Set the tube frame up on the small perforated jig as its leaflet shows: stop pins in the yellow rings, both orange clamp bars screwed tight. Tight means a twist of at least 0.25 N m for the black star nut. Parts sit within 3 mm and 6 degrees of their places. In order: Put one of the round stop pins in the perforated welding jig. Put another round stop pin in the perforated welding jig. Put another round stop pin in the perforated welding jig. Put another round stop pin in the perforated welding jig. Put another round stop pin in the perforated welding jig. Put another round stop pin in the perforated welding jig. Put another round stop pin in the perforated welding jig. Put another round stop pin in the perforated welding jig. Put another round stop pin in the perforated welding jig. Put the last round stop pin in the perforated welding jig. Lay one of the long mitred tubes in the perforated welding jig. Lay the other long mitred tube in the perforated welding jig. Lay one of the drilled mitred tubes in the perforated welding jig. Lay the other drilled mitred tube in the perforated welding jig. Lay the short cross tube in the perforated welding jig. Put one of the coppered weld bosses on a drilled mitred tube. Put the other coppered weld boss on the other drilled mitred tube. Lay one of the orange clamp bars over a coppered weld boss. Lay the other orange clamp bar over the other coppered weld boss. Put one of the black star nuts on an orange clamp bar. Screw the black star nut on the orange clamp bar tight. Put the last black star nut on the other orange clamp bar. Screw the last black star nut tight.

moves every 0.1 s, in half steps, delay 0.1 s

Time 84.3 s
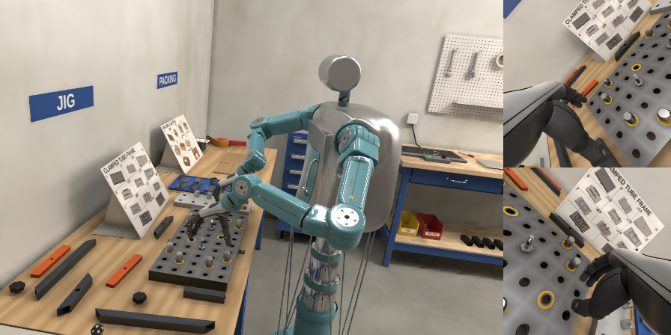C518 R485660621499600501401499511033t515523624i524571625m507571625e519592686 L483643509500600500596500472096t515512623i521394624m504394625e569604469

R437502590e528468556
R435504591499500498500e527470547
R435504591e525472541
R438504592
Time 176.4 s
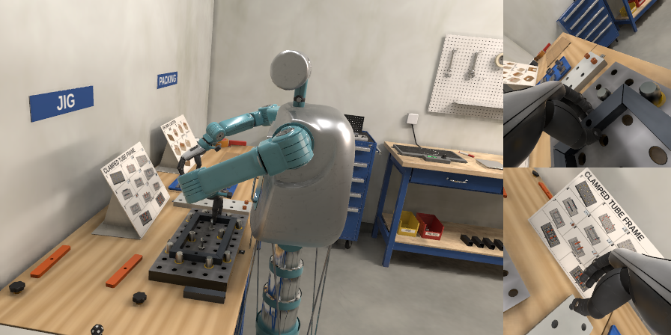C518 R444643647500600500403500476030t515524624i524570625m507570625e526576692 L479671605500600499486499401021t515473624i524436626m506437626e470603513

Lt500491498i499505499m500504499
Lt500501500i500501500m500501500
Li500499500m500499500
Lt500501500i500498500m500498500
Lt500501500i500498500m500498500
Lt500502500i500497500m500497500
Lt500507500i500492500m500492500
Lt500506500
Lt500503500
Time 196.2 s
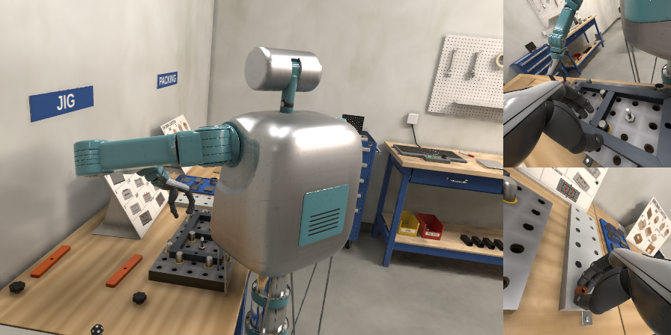C518 R508675649500600500419500559012t516532624i524559625m506559625e593595627 L453647558521596484433503426039t515480624i524426625m507426625e407580484

R484452477
R466460450
R453470428
R446476418e457518502
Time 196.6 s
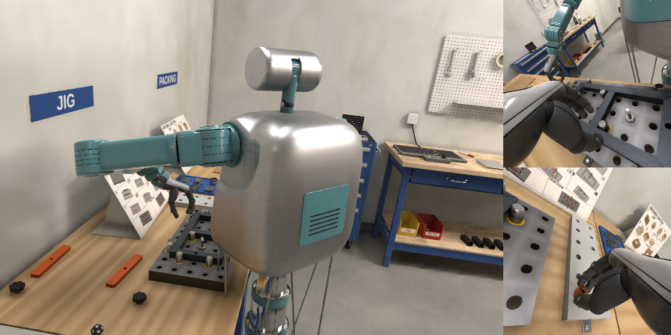C518 R503666642500600500419500559012t516532624i524559625m507558625e593594628 L453647558521596484433503426039t515480624i524426625m507426625e407580484

R442478413t500509498e447520502
R442478413t500510497i499496498m499494498e440522499
R445478414t500511497i499495498e435524495
R443476415e430522492
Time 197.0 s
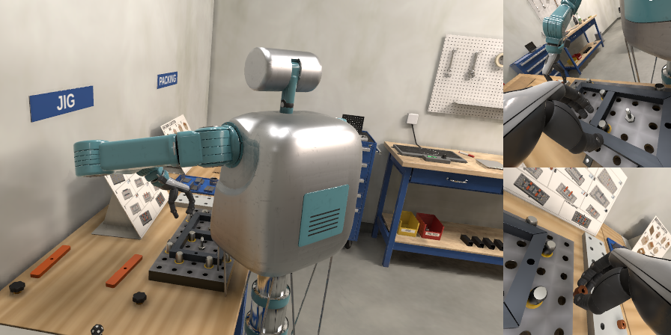C518 R491662624500600500419500559011t516532624i524559625m506558625e582598628 L453647558521596484433503426039t515480624i524426625m507426625e407580484

R447480420e429522487
R453484428e434518484
R467498447
R482516471
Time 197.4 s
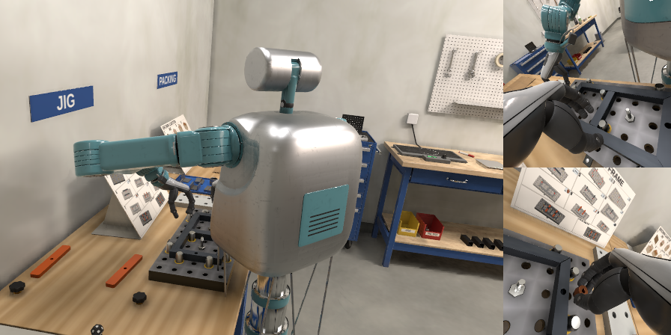C518 R480658607500600500419500559011t516532624i524559625m506558626e568602626 L453647558521596484433503426039t515480624i524426625m507426625e407580484

R493524490
R498514497
hold
R500500500
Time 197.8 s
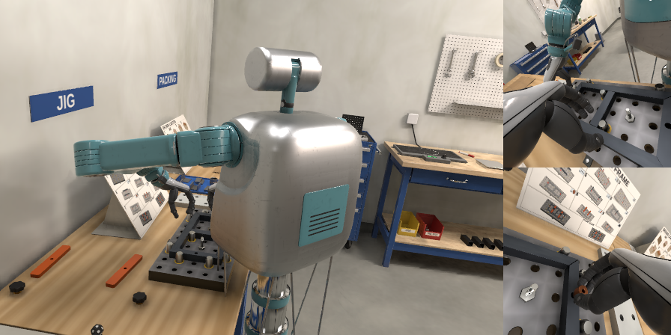C518 R479661605500600500419500559011t516532624i524559625m506558626e564605623 L453647558521596484433503426039t515480624i524426625m507426625e407580484

hold
hold
R498502501502500499500
R498506501
R500508500502500499500
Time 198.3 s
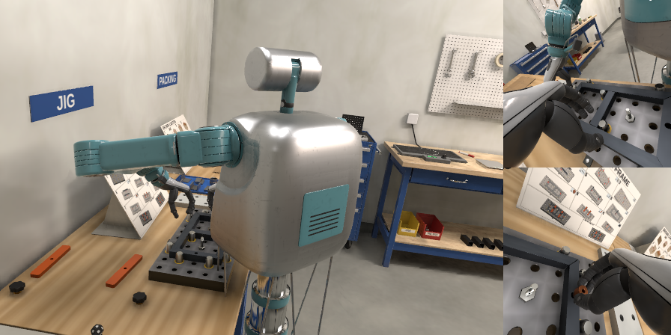C518 R478662605501600500419500559011t516532624i524559625m506558626e564605623 L453647558521596484433503426039t515480624i524426625m507426625e407580484

R500512500
R500512500
R500512500
R500512500
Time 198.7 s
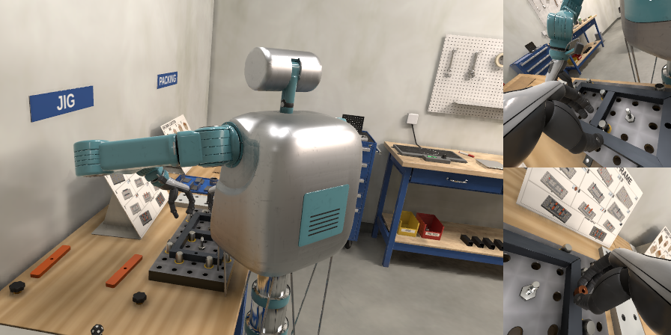C518 R478664605501600501419500559011t516532624i524559625m506558626e564606623 L453647558521596484433503426039t515480624i524426625m507426625e407580484

R500512500
hold
hold
Rt499510497i500496499
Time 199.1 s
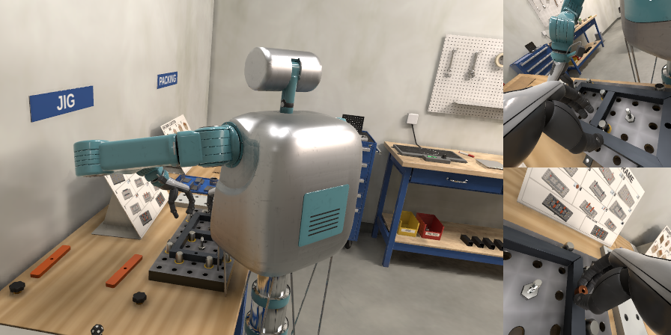C518 R478666605501600501419500559011t516532624i524559625m506558626e564607622 L453647558521596484433503426039t515480624i524426625m507426625e407580484

hold
Rt499508498i500497499m500496498
Rt500503499i499499499m500498499
Rt500499500i499501500m500501500
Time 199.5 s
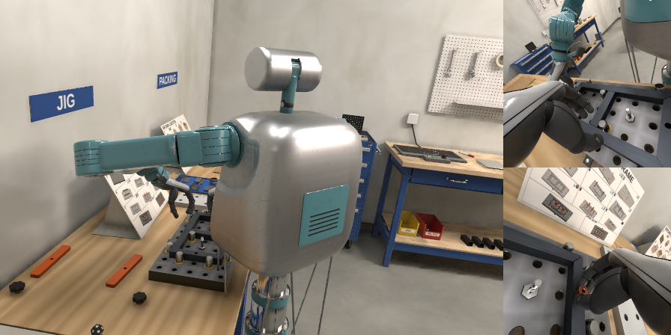C518 R478666605501600501419500559011t515532624i524558625m506558626e564607622 L453647558521596484433503426039t515480624i524426625m507426625e407580484

Rt500499500i499502500m500501500
Rt500498500i500502500m500502500
Rt500498500i500502500m500502500
Rt500495500i500505500m500506500
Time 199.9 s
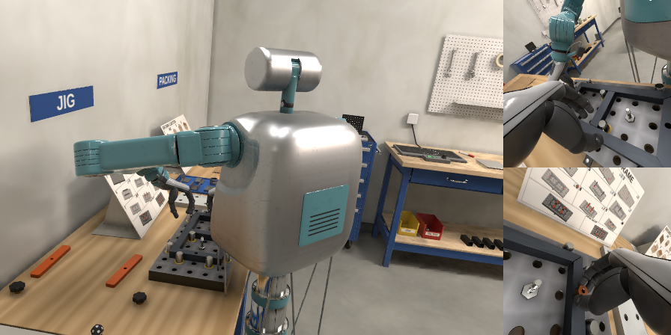C518 R478666605501600501419500559016t515530624i524561625m506560626e564607622 L453647558521596484433503426039t515480624i524426625m507426625e407580484

Rt500494500i500508500m500510500
Rt500496500
hold
hold
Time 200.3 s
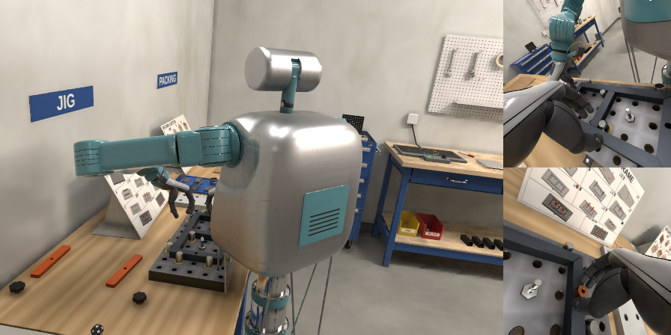C518 R478666605501600501419500559030t515524624i524569625m506569626e564607622 L453647558521596484433503426039t515480624i524426625m507426625e407580484

hold
R500498500 L497500500
R500476500 L480500490502496503500
R501450502 L458498476506494508500
R510448517500498500500e511468522 L445498465508492511500
R521462539500496500500 L441498463508490511500
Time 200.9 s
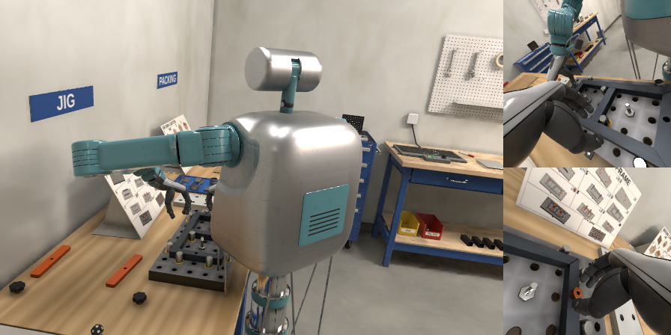C518 R479662605501600501419500559030t515524624i524569625m506570626e564605623 L450647557520597486435502424039t515480624i524426625m507426625e407579479

R535486566500492500500 L447500472505490511500
R545504586500490500500 L459500478504494509500
R550514597500488500500 L478500486
R549514598498488501500
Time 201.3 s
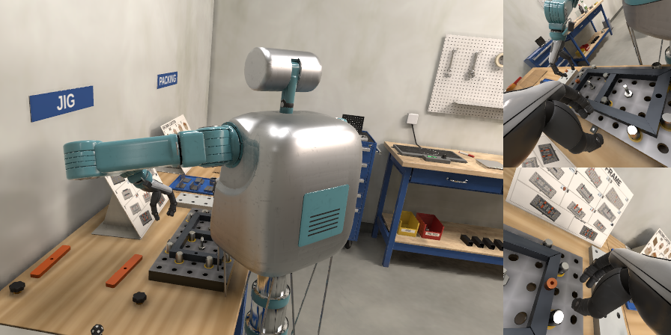C518 R485657618501600501417500555031t515524624i524569625m506570626e575598628 L437647550512599493440501420039t515480624i524426625m507426625e408576469

R550516600498488501500e560462511
R550516600500488500500 L500500500500498500500
R552514598500488500500
R552514596498488501500
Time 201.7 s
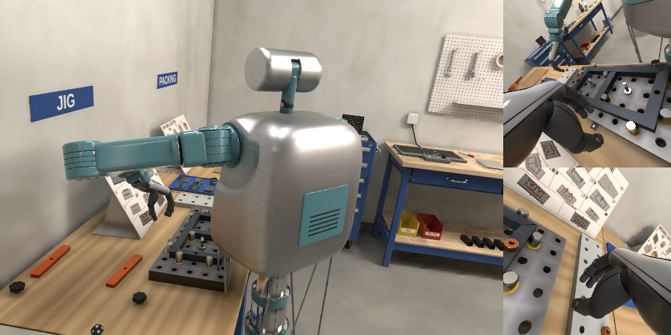C518 R495660636500600501412500548031t515524624i524569625m506570626e587591630 L436647549511599493440501420039t515480624i524426625m507426625e408576468

R551516594498488501500
R546520590500488500500
R534534567500492500500
R521548542500494500500
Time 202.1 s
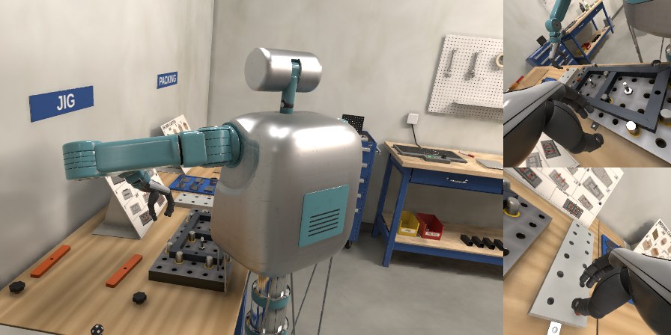C518 R506663659500600500408500539031t515524624i524569625m506570626e592586631 L436647549511599493440501420039t515480624i524426625m507426625e408576467

R511554519
R505548506
R500530500
hold
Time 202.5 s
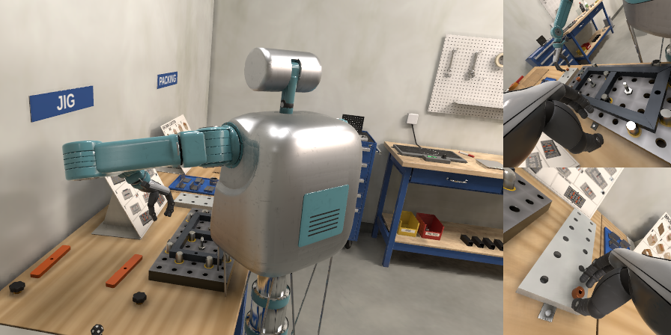C518 R509674665500600499407500536031t515524624i524569625m506570626e589591630 L436647549511599493440501420039t515480624i524426625m507426625e408576468

hold
hold
Rt500506500i500496500m500494499
hold
Ri500496500m500495500
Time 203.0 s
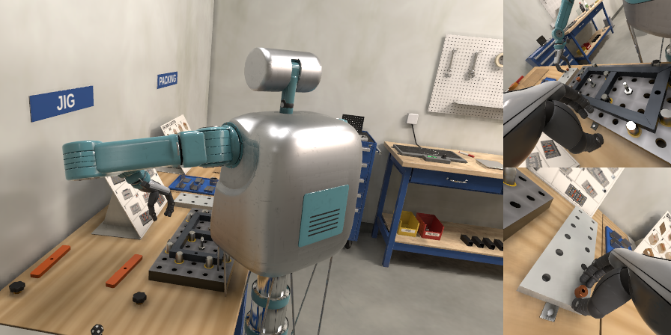C518 R509675665500600500407500536028t515525624i524568625m506569626e588591630 L436647549511599493440501420039t515480624i524426625m507426625e408576468

Rt500504500i500496500m500496500
Rt500504500i500496500m500496500
Ri500496500m500495500
Rt500504500i500496500m500495500
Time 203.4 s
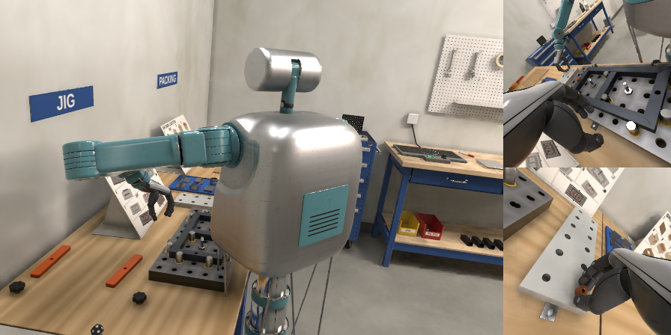C518 R509675665500600500407500536016t515531624i524563625m506562625e588591630 L436647549511599493440501420039t515480624i524426625m507426625e408576468

Rt500499500i500496500m501500500
Rt500502499i499500500m500499499
Rt500507498i500499499m500497498
Rt501509497m500496498
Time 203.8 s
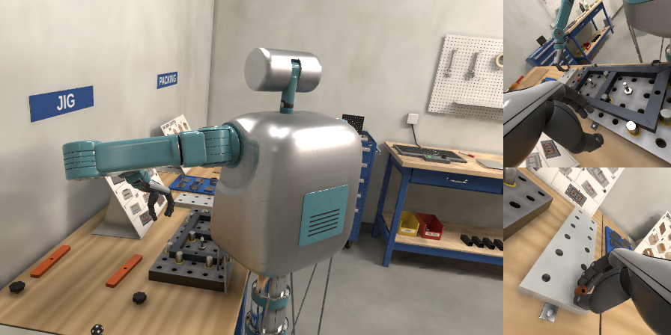C518 R509675665500600500407500537014t515531625i524560625m506561625e588591630 L436647549511599493440501420039t515480624i524426625m507426625e408576468

Rt501508498i500497499m500496499
R500488500e502486503
R499462498t500506499
R498436497
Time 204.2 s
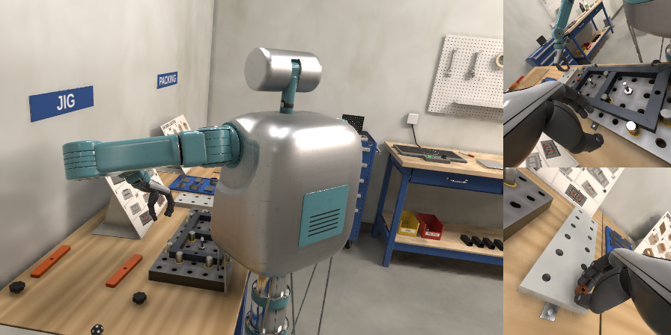C518 R509674665500600500407500536012t516534624i524561625m506560625e589590631 L436647549511599493440501420039t515480624i524426625m507426625e408576467

R496422488500496500500 L500500500
R491428467500488500500
R483450439500476500500
R475474414500466500500t501508498m500496498
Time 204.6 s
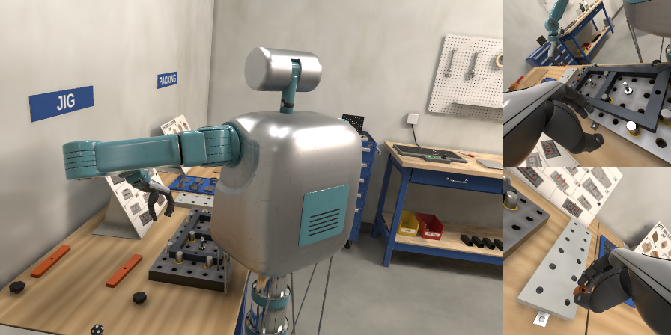C518 R508660662500600500406500533012t515533624i524561625m506560625e594583631 L436647549511599493440501420039t515480624i524426625m507426625e408576468

R472488404500462500500
R470494401499460498500t501508497i499496499e488498504
R470496401499460498500t501509497m500495498e479498505
R470496401498460501500i499495498e476502505
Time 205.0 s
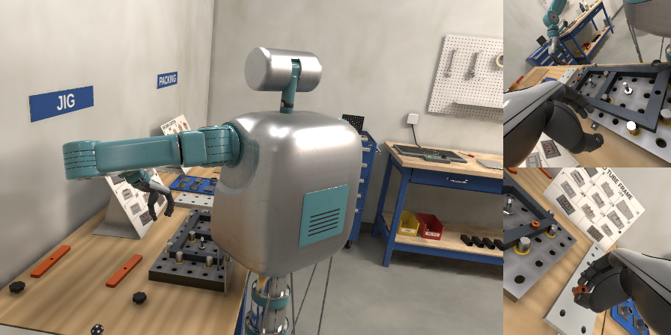C518 R503656642500600501400500507011t516534624i524561625m507560625e593583632 L436647549511599493440501420039t515480624i524426625m507426625e408576468

R472496400498462501500e471506504
R472496400499462498500t500507498i499496499m499496498e465506506
R470496401499462498500t500506499i499497500m499497499
R470496401500460500500
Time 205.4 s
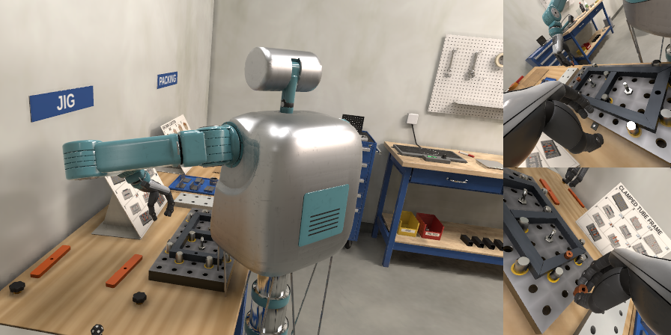C518 R497655624500600500402500482011t516534624i524560625m507560625e587583633 L436647549511599493440501420039t515480624i524426625m507426625e408576468

R470496401498460501500i499497499m500497499
R470496401498462501500
R472496400500462500500
R471496402500462500500e426506494
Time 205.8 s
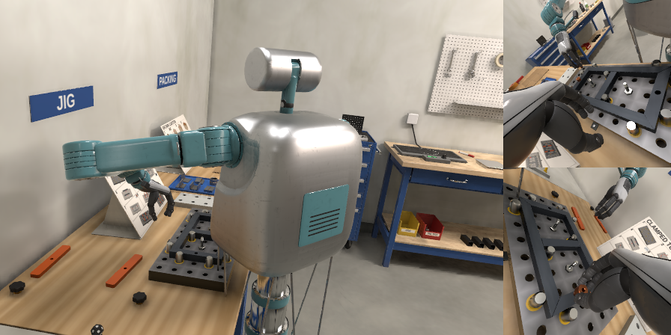C518 R490654600500600500413500451012t515534625i524561625m506560625e576586633 L436647549511599493440501420039t515480624i524426625m507426625e408576468

R471496402499460498500
R470496401499460498500
R470496401498462501500
R470496401498462501500
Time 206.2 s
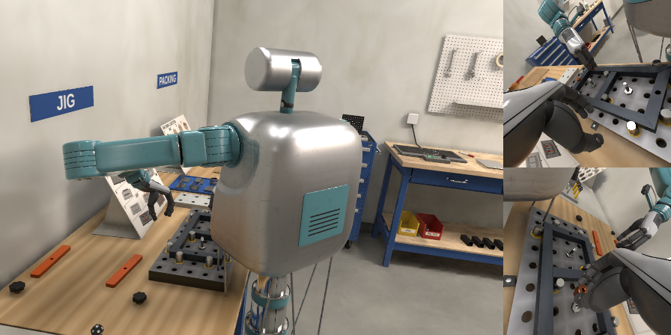C518 R484653578501600500431501428012t515534625i524561625m506560625e559588631 L436647549511599493440501420039t515480624i524426625m507426625e408576468

R472496400500462500500
R471496402500462500500
R471496402500462500500e414504449
R470496401498462501500e416504442
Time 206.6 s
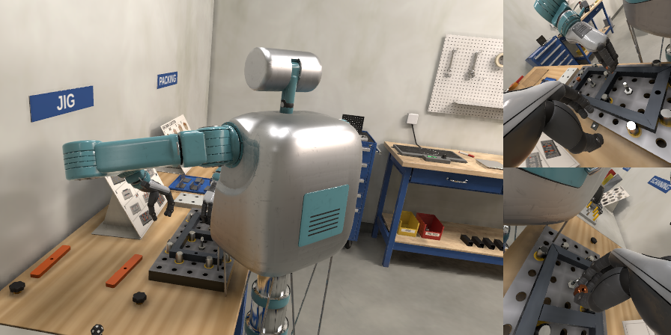C518 R478653557501600500454501411012t515534625i524561625m506560625e541591623 L436647549511599493440501420039t515480624i524426625m507426625e408576468

R471498402500462500500t501508497i499496498e420510434
R474506410500466500500t501509497i499495498m500496498e438532429
R477518428498472501500e463552428
R486534451498480501500e485558439
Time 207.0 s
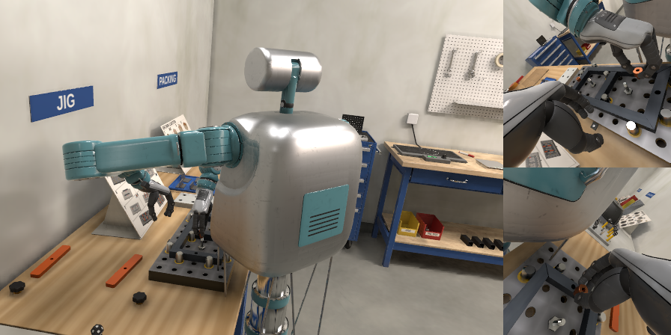C518 R472653537501600500480500402011t516534624i524561625m506560625e525594609 L436647549511599493440501420039t515480624i524426625m507426625e408576468

R496542478e503554460
R499536496501498502500e512540479
R500520503t500507498e509520491
Rt500505498i500496499m500497499
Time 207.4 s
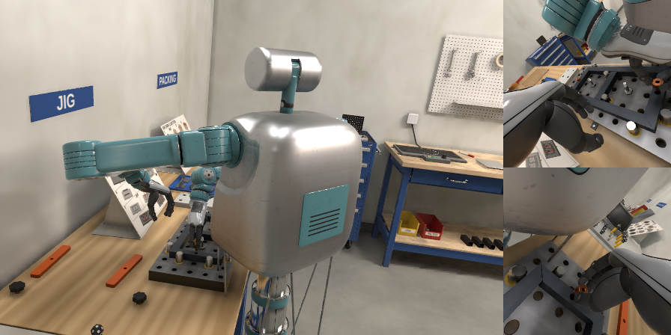C518 R470660530500600500489500401011t516534624i524561625m506560625e524605599 L436647549511599493440501420039t515480624i524426625m507426625e408576468

R500500500
Rt500506498i499497499
R500500500
R498502501e502508496
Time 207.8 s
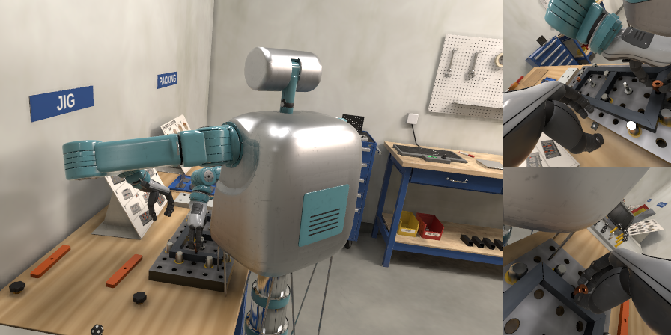C518 R470661530500600500489500401012t515533624i524560625m506560625e524605599 L436647549511599493440501420039t515480624i524426625m507426625e408576468

R498506501e504514492
R500510500e503514490
R500510500e504512492
R500510500e504512492
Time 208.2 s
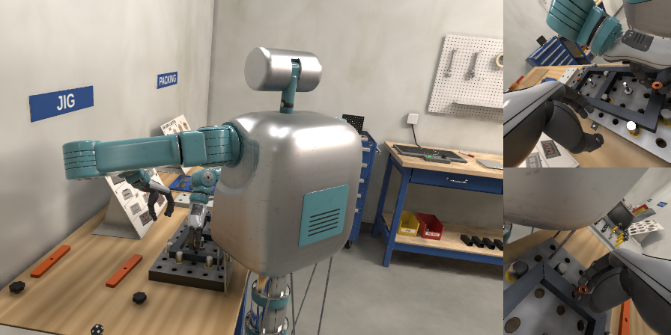C518 R470662530500600500489500401012t515533624i523561625m506560625e525607598 L436647549511599493440501420039t515480624i524426625m507426625e408576468

R500512500
R498512501502500499500
R500512500
R500508500
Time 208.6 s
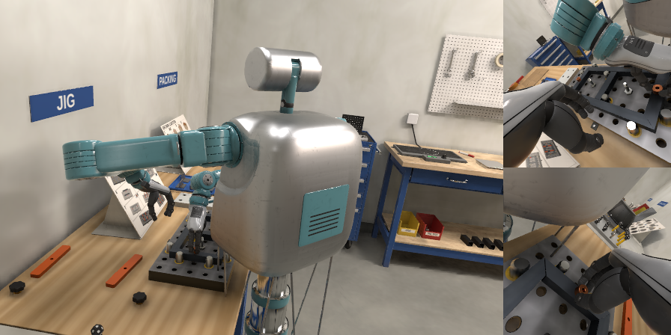C518 R470665531500600500489500401012t515533624i523561625m506560625e526609597 L436647549511599493440501420039t515480624i524426625m507426625e408576468

R500504500
hold
hold
Rt500504499i500498499m500498499 Lt500504500i500496500m500496500
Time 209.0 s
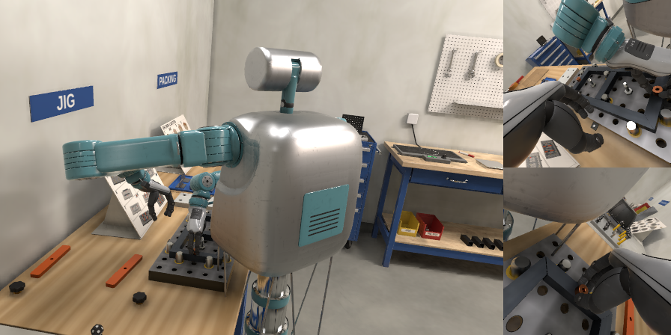C518 R470666531501600501489501401012t515533624i523561625m506560625e526610596 L436647549511599493440501420039t515480624i524426625m507426625e408576468

Rt500501500i500499500m500499500
Rt500499500i500501500m500501500
Rt500499500i500502500m500502500
Rt500498500i500502500m500503500
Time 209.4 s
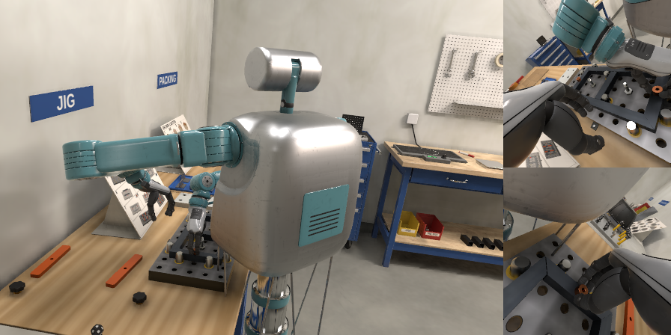C518 R470666531501600501489501401014t515532624i524562625m506560625e526610596 L436647549511599493440501420046t515484624i524422625m507422625e408576468

Rt500498500i500503500m500503500
Rt500495500i500505500m500506500
hold
Rt500496500m500504500
